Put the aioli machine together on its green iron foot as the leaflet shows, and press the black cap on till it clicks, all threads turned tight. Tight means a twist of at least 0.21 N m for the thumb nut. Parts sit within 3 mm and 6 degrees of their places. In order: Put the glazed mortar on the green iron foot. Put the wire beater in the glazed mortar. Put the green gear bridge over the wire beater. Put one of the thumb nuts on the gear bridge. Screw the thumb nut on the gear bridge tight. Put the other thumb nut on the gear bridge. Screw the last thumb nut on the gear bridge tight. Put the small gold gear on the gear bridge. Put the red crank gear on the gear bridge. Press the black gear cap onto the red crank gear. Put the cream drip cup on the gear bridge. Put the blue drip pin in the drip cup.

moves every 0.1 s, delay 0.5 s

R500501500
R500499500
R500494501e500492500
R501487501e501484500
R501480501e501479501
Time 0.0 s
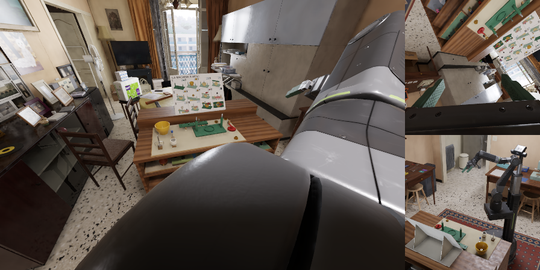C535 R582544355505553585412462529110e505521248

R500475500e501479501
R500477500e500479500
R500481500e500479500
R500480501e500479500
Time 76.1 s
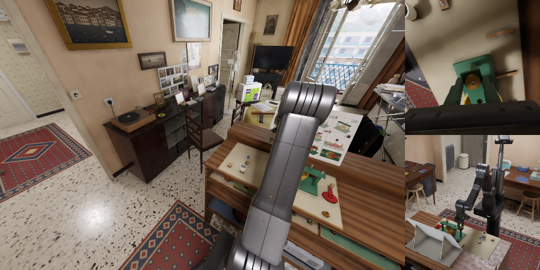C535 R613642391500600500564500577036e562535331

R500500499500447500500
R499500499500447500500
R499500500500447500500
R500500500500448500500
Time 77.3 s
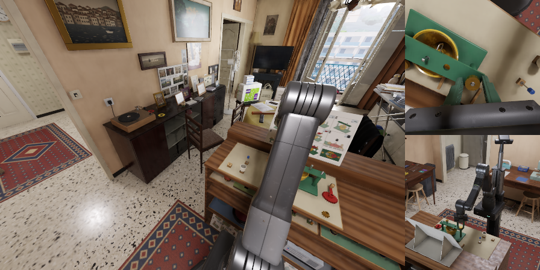C535 R613642391500600500400500490036e562535331

R499500499500447500500
R499501499500447500500
R500501499501447500500
R500500499501451500500
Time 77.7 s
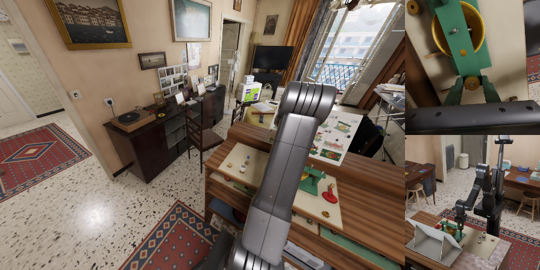C535 R613642391500600500437500423036e562535332

R500500499500469500500
hold
hold
R499500499500500500480
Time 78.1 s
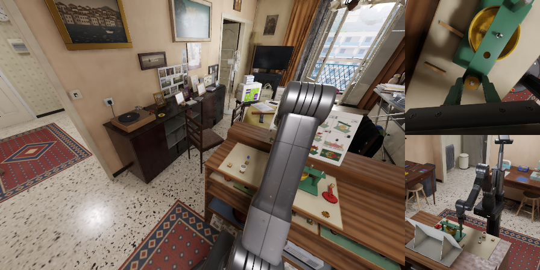C535 R613642391500600499510499400036e562535332

hold
hold
hold
hold
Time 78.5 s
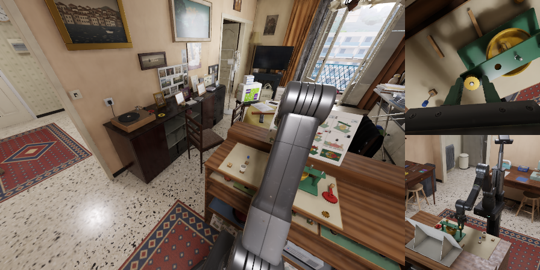C535 R613642391500600500554500416036e562535331

hold
R500501499500504500500
R500501499500522500500
R500501499500541500500
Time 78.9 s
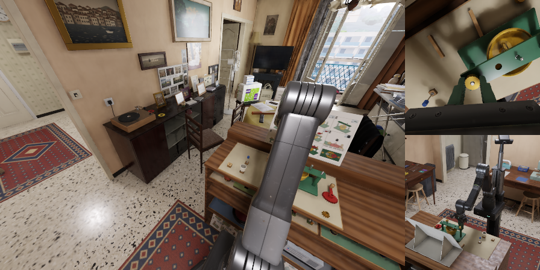C535 R613642391500600500554500416026e562535331

R500501499500550500500
R500501499500551500500
R500500498500552500500
R500500498500552500500
R500500498500552500500
R500500498500552500500
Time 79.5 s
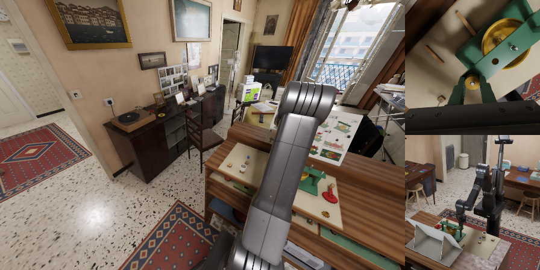C535 R613642391500600500526500403026e562535332

R500500498500552500500
R500500498500552500500
R500500498500551500500
R500500498500551500500
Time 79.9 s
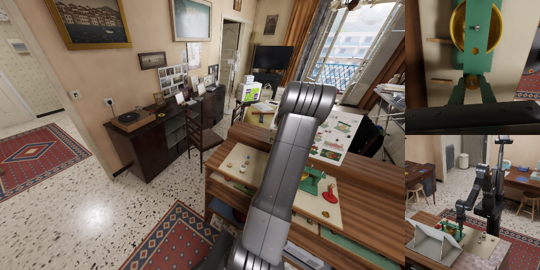C535 R613642391500600500451500413026e562535331

R500500498500552500500
R500500498500552500500
R499500498500552500500
R499500498500552500500
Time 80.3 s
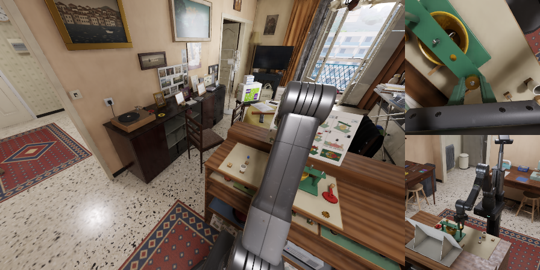C535 R613642391500600500404500472026e562535331

R499500498500552500500
R499500498500552500500
R499500498500552500500
R499500498500552500500
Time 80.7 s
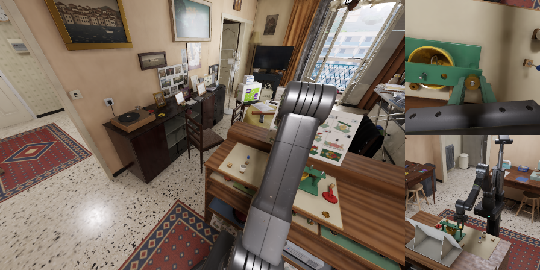C535 R613642391500600500411500546026e562535331

R499500498500552500500
R499500498500550500500
R499500498500541500500
R499500499500532500500
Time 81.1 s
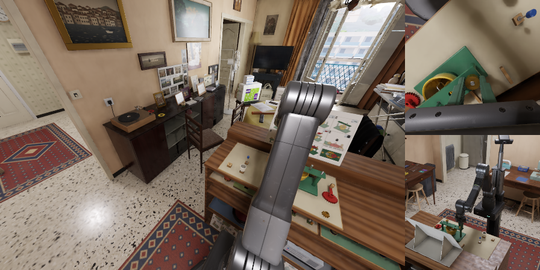C535 R613642391500600500469500595026e562535331

R499500499500527500500
R499500499500527500500
R499500499500527500500
R499500499500527500500
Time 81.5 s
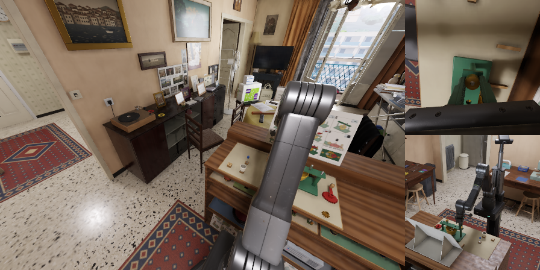C535 R613642391500600500543500590026e562535331

R499500498500528500500
R500500498500526500500
R499500499500516500500
R499500499
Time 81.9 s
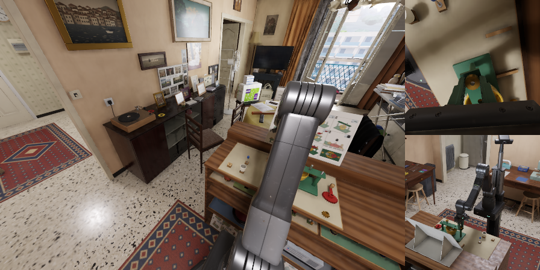C535 R613642391500600500577500564026e562535331

hold
hold
R499500499501507500500
R499500499501515500500
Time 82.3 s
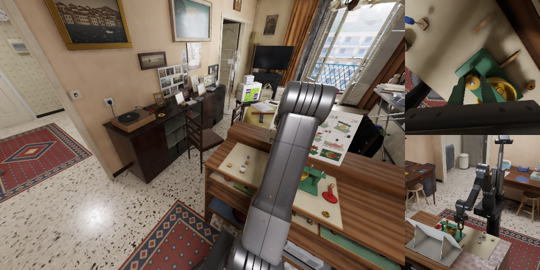C535 R613642391500600500595500530027e562535331

R500500499500518500500
R499500499500517500500
R499500499500512500500
hold
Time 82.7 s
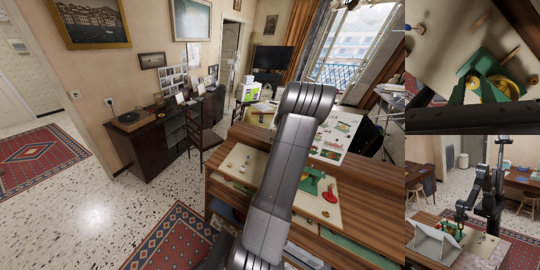C535 R613642391500600500597500525026e562535331

hold
R500500499500508500500
R500500499500515500500
R500500499500518500500
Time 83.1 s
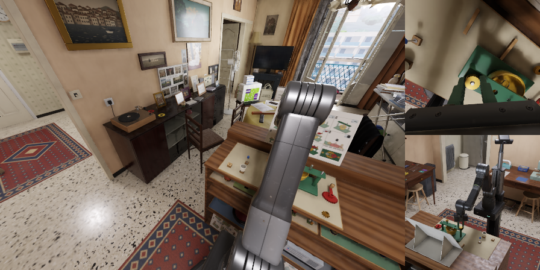C535 R613642391500600500600500504027e562535331

R500500499500518500500
R500500499500511500500
R500500499500504500500
hold
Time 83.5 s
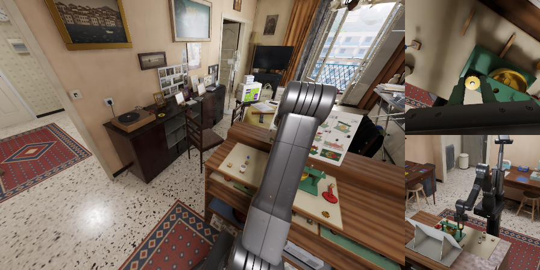C535 R613642391500600500600500496027e562535331

hold
R500500499500500500510
hold
hold
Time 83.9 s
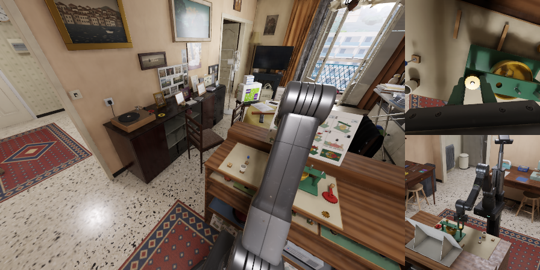C535 R613642391500600500597500474027e562535331

hold
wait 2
R499501499501490500500
R499501499501471500500
R499500499500458500500
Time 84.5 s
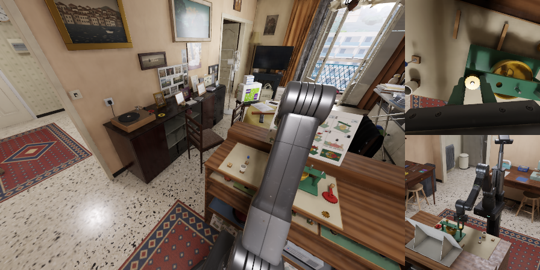C535 R613642391500600500596500473034e562536332

R500500500500454500500
R500501500500453500500
R500501499500453500500
R499500499500453500500
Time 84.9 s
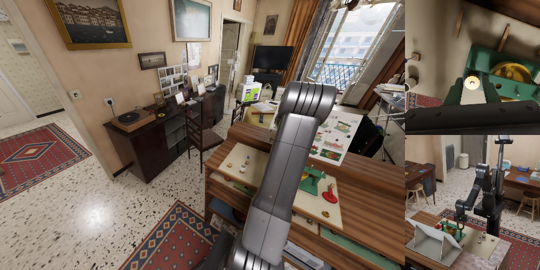C535 R613642391500600500599500484036e562535331

R499500499500453500500
R499500499500464500500
R500501499500483500500
hold
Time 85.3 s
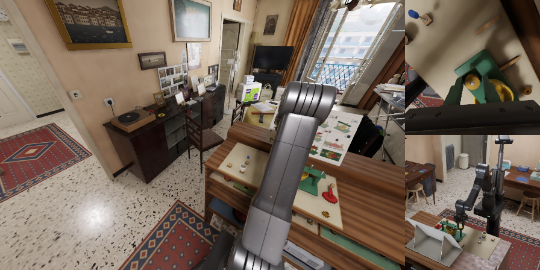C535 R613642391500600500586500551036e562536332

hold
R499500499500500500480
hold
hold
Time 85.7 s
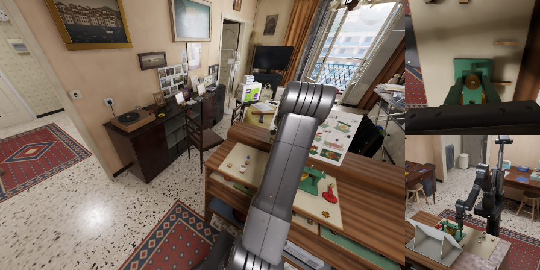C535 R613642391500600500544500590036e562535332

hold
hold
hold
R500500498501503500500
R500500498501507500500
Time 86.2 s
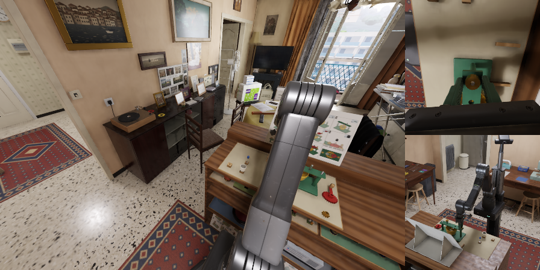C535 R613642391500600500543500590035e562536332

R500501498500515500500
R499501499500522500500
R499501499500522500500
R499500499500517500500
R500500498500512500500
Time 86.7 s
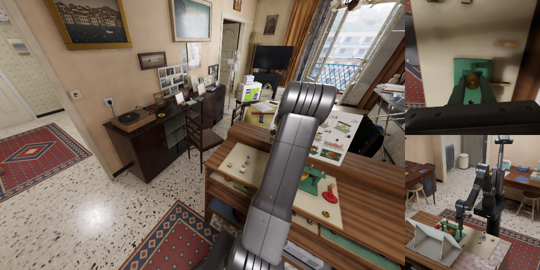C535 R613642391500600500545500589027e562535331

R500500498500509500500
R500500498500509500500
R499500499500509500500
R499500499500513500500
